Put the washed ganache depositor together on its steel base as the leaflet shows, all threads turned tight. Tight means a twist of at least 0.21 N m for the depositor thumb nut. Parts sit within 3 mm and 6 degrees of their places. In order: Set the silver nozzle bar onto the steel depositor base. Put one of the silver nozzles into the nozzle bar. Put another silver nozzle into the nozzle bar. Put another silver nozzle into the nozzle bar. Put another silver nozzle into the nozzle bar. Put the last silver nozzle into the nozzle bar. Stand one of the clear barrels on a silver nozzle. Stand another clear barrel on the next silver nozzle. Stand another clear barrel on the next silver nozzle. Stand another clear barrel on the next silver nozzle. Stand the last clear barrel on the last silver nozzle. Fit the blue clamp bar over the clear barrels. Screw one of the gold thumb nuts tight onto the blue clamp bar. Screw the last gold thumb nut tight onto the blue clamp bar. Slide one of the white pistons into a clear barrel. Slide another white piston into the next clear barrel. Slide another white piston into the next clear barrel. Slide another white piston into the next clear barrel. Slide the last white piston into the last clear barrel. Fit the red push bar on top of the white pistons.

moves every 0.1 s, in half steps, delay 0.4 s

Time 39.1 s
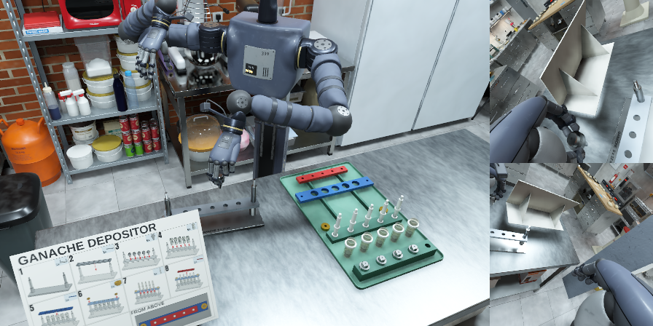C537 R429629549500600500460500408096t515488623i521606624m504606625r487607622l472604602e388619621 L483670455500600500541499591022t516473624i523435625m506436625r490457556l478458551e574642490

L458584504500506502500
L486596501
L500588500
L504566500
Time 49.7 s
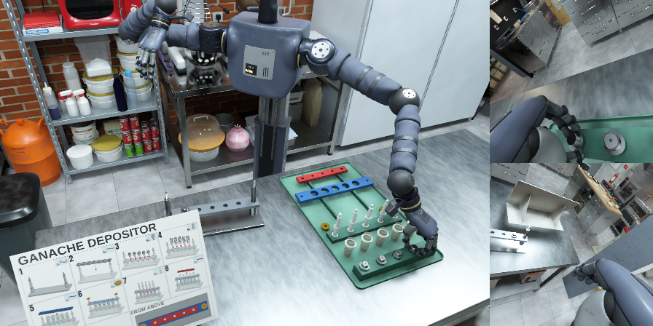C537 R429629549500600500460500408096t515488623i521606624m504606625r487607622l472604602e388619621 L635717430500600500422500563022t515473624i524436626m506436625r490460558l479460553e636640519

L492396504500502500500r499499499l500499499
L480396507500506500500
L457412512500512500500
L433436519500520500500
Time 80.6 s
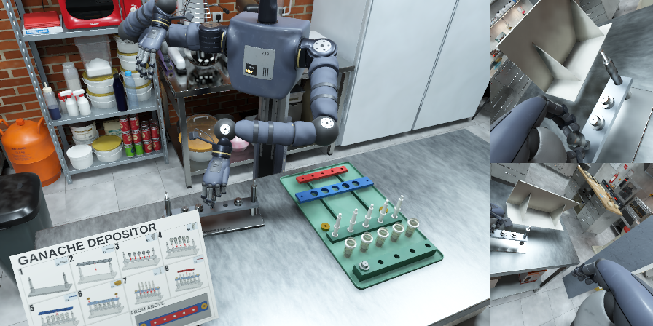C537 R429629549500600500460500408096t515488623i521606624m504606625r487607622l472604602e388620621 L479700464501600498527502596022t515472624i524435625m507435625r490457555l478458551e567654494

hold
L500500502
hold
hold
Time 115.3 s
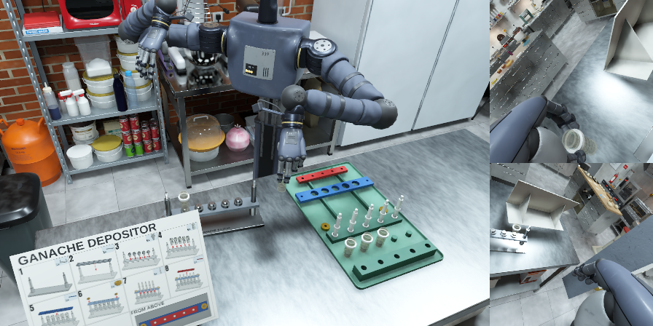C537 R429629549500600500460500408096t515488623i521606624m504606625r487607622l472604602e388620621 L530667456500600500507500600028t515476624i524433625m506432625r490457556l478458551e608640497

L393500511498496500500
L393498511
L393504511500498502500
L395508511500498502500t501488498i499506499m500507498
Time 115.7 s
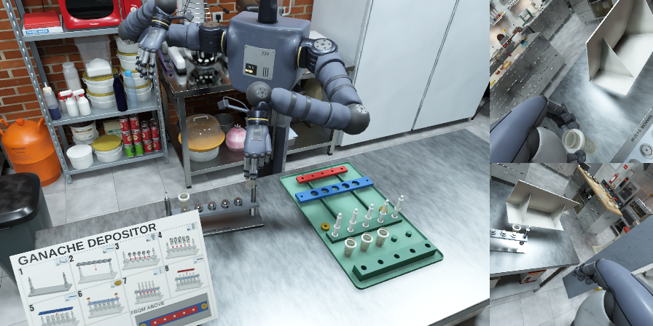C537 R429629549500600500460500408096t515488623i521606624m504606625r487607622l472604602e388619621 L506666458501600500505500600028t515476624i524433625m506432626r490457556l478458551e584641490

L413532510t501486497
L446568505498498502500t501485496i499507498m500507497e453522518
L476584501e483532513
L494574500
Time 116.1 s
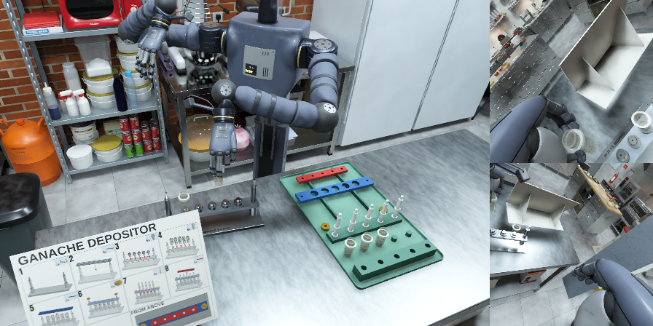C537 R429629549500600500460500408096t515488623i521606624m504606625r487607622l472604602e388620621 L482667460501600500503500600028t515476624i524433625m506432626r490457556l478458551e561639490

L502550500t501486497
L504522500500500500500t500490498i500504499m500505498
hold
hold
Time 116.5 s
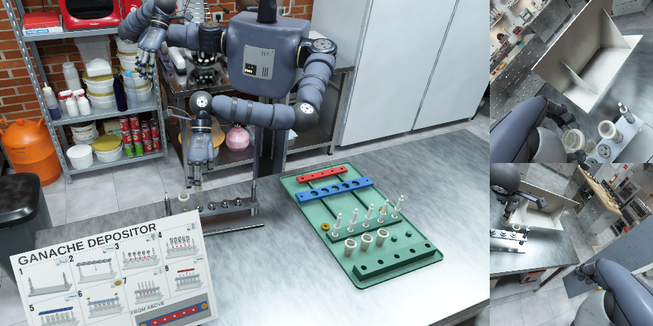C537 R428629549500600500460500408096t515488623i521606624m504606625r487607622l472604602e388619621 L468679461501600500501500600028t515475624i523433625m506432625r490457556l478458551e548643494

hold
L500514500
L498526500498500500500
L498524500
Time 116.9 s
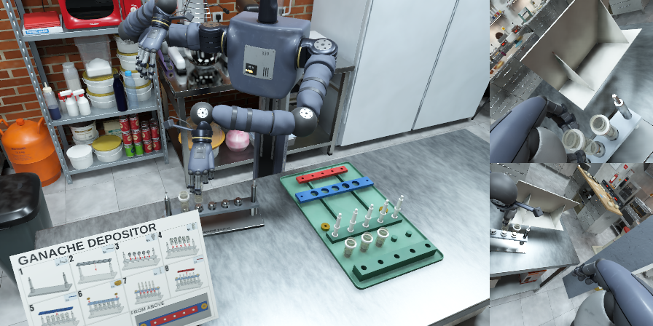C537 R429629549500600500460500408096t515488623i521606624m504606625r487607622l472604602e388619621 L468685461500600500501500600028t515476624i524433625m506432625r490457556l478458551e549646495

L500516500
L500512500
L500510500
L500510500
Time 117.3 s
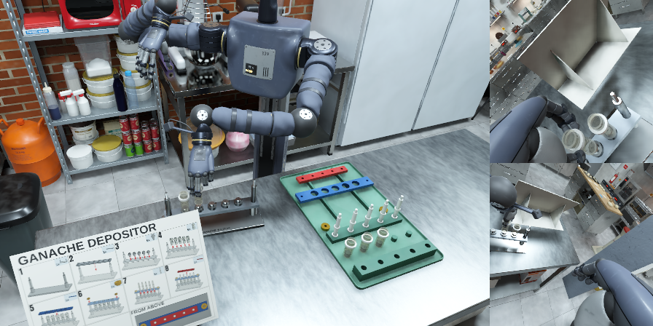C537 R429629549500600500460500408096t515488623i521606624m504606625r487607622l472604602e388619621 L468688461500600499501501600028t515476624i524433625m506432625r490457556l478458551e549648496

L502512500
L502508502
hold
L500500500
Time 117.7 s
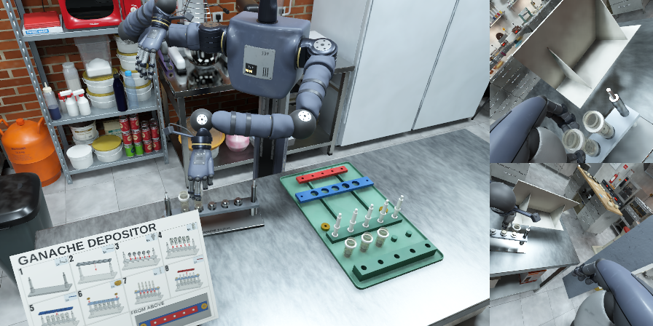C537 R429629549500600500460500408096t515488623i521606624m504606625r487607622l472604602e388619621 L468691461501600499501501600028t515476624i524433625m506432625r490457556l478458551e549649496

hold
Lt501492499i499503500m500504499
Lt500497500i500501500m500501500
Lt500501500i500499500m500499500
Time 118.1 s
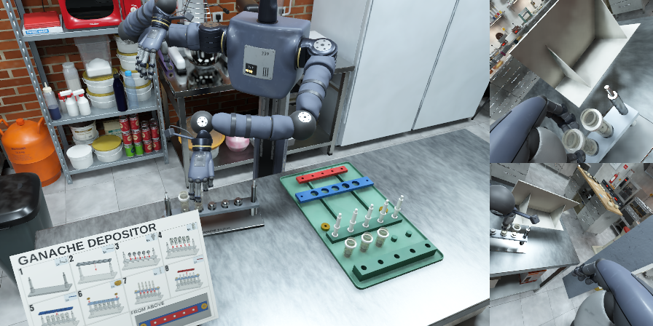C537 R429629549500600500460500408096t515488623i521606624m504606625r487607622l472604602e388619621 L468693461501600499501501600028t515476624i524433625m506432625r490457556l478458551e549650496

Lt500502500i500498500m500498500
Lt500503500i500497500m500497500
Lt500504500i500496500m500496500
Lt500506500i500492500m500493500r500502504l500501504
Lm500494500r500501503l500501503
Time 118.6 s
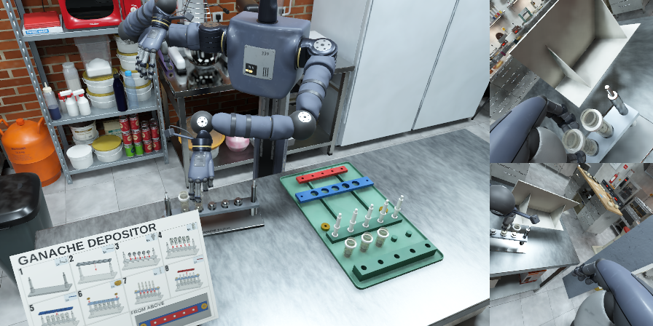C537 R429629549500600500460500408096t515488623i521606624m504606625r487607622l472604602e388619621 L468693461500600499501501600030t515477625i524432626m506431625r490457556l478458551e549650496

Lr500502506l501502505
Lr500501504l500500503
Lr500500504l500500503
Lr500500502l500500503
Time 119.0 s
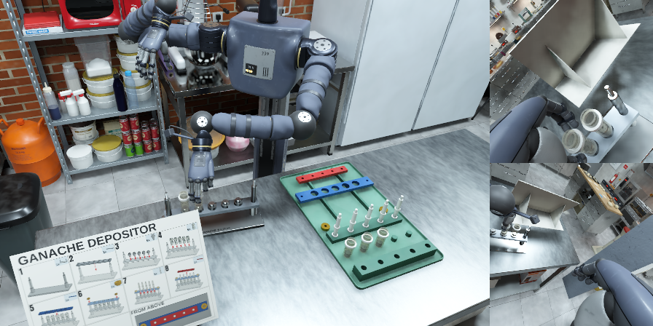C537 R429629549500600500460500408096t515488623i521606624m504606625r487607622l472604602e388619621 L468693461500600499501501600040t515481625i524427626m506426625r490457557l478459552e549650496

Lr500500502l500500502
Lr500500502
L500494500r500500502l501500501
L500468500r500501501
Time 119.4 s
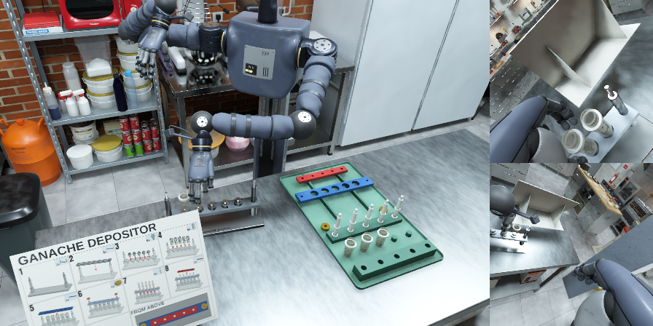C537 R429629549500600500460500408096t515488623i521606624m504606625r487607622l472604602e388619621 L468693461500600499501501600047t515484625i524423626m507422625r490459563l478460556e549650496

L504442500r500501501l501501501
L526428497500502500500e525468481
L554432493500504500500e553468475
L583458488500506500500e581482476
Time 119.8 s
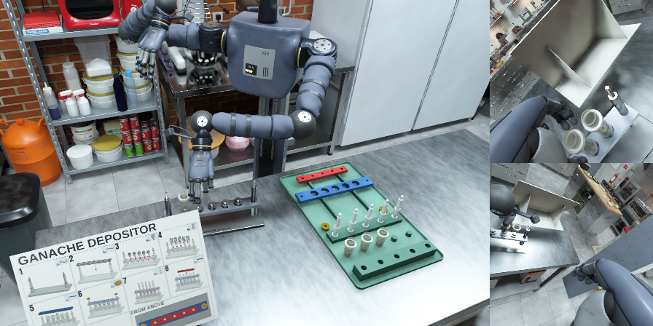C537 R429629549500600500460500408096t515488623i521606624m504606625r487607622l472604602e388619621 L468692461501600499501501600047t515484625i524423626m507422625r490459566l478460559e549650496

L603486485500508500500
L611500485502508500500
L609500485502508500500
L607500485500508500500
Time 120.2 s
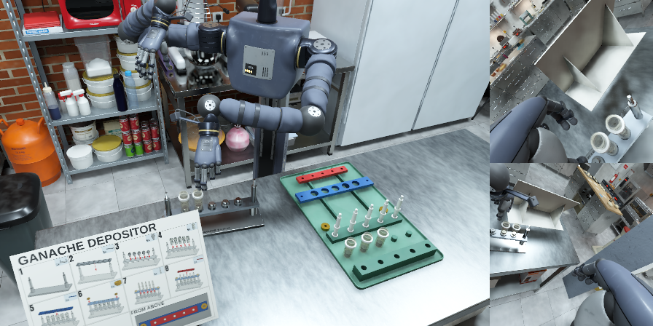C537 R428629549500600500460500408096t515488623i521606624m504606625r487607622l472604602e388620621 L475678460500600498503502600047t515484625i524423626m507422625r490460566l479461560e554644493

L607502487500508498500e611494515
L607504487502510498500e613490524
L607504485502510500500e609488531
L609506485502508500500e608484539
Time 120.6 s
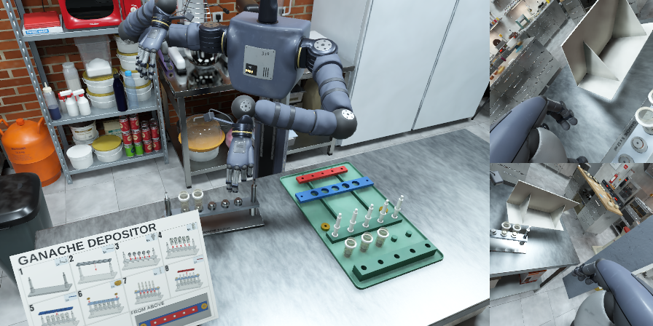C537 R429629549500600500460500408096t515488623i521606624m504606625r487607622l472604602e388620621 L500677457500600499510502600047t515484625i524423626m507422625r490460566l479461560e578645491

L609508485500508500500
L607508485500508500500
L607510487502508500500
L607512487500508500500
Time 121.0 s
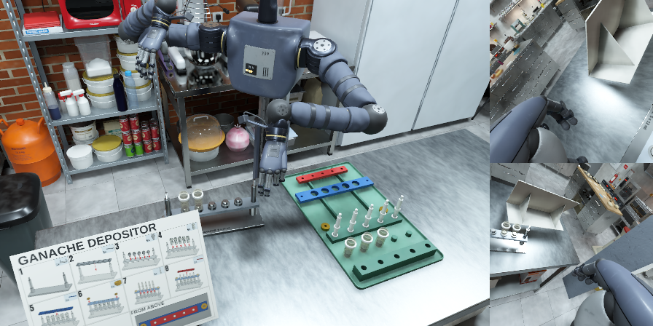C537 R429629549500600500460500408096t515488623i521606624m504606625r487607622l472604602e388619621 L523678454500600499517501599047t515484625i524423626m507422625r490460566l479461560e603643496

L607514485500508500500
L607516485500508500500
L607516485500508500500
L607516485502508500500
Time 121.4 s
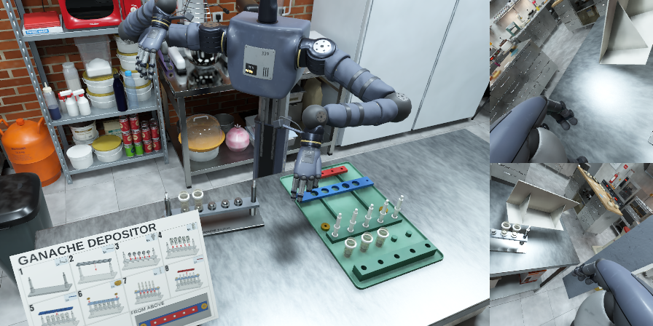C537 R429629549500600500460500408096t515488623i521606624m504606625r487607622l472604602e388619621 L547680451500600499523501597047t515484625i524423626m507422625r490460566l479461560e625639507

L605516485502508500500
L605516485500510500500
L607516487500510500500
L607516487500508500500
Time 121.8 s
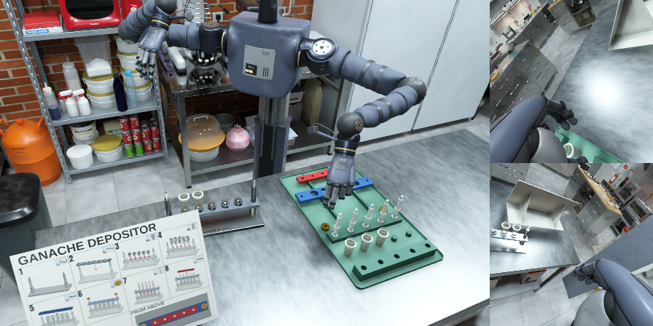C537 R429629549500600500460500408096t515488623i521606624m504606625r487607622l472604602e388619621 L571684448500600499529501596047t515484625i524423626m507422625r490460566l479461560e639631521

L605518485500508500500
L593532487500508500500
L575548490500506500500
L542558494
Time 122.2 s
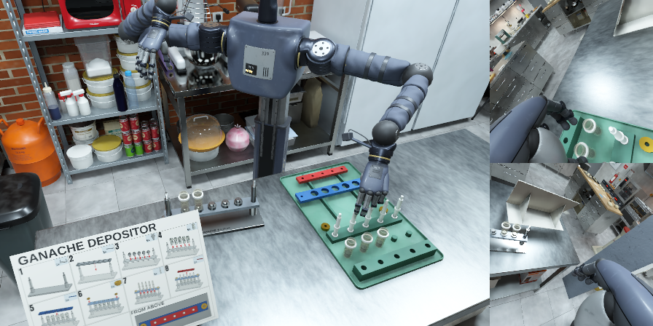C537 R429629549500600500460500408096t515488623i521606624m504606625r487607622l472604602e388619621 L595687445500600500536500593047t515484625i524423626m507422625r490460566l479461560e647623532

L514558499
L500536502
hold
hold
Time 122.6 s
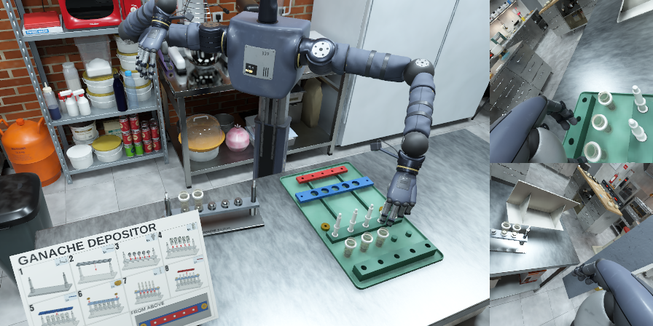C537 R429629549500600500460500408096t515488623i521606624m504606625r487607622l472604602e388619621 L613695442500600500540500592047t515484625i524423626m507422625r490460566l479461560e648621535

hold
hold
hold
L500520498
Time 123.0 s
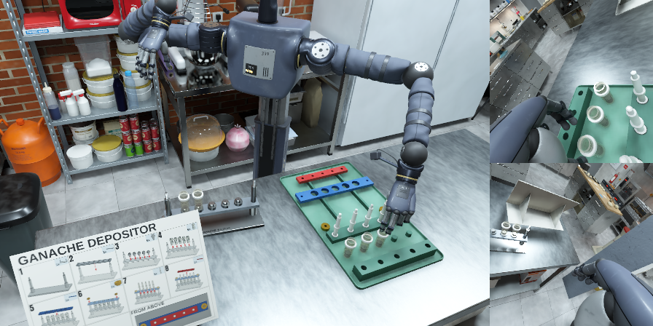C537 R429629549500600500460500408096t515488623i521606624m504606625r487607622l472604602e388619621 L614702442500600500540500592047t515484625i524423626m507422625r490460566l479461560e647623533

L500538498
L498544500
L500540500t500499500i500501500m500501500
L500530500t500494499i499503499m500503499r500500499l500500499
L500520500t500499500i500501500m500501500r500500499l500500499
